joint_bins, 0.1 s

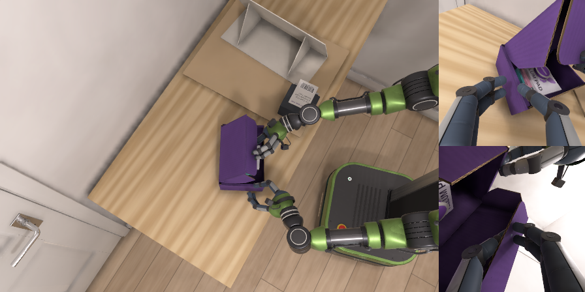R joints -18 18 55 67 -15 -122, 672 100 959, 46 88 9, -66 27 70, 0, tips 0 -8 145, 12 9 146, -12 8 145. L joints 18 9 67 80 -75 23, 638 210 885, 79 -31 -52, -19 -94 27, 18, tips 0 18 145, 12 -17 146, -12 -16 146. Torso joints 726. Base. Camera 679 510 2144, 9 -32 -94, -96 -26 0

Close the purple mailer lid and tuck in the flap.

128 124 140 89 115 173 0 128 128 128 128 128 128 128 128 128 128 128 128 128 128 128 29 128 128 128 128 128 128 128 128 128 128 128 128 128
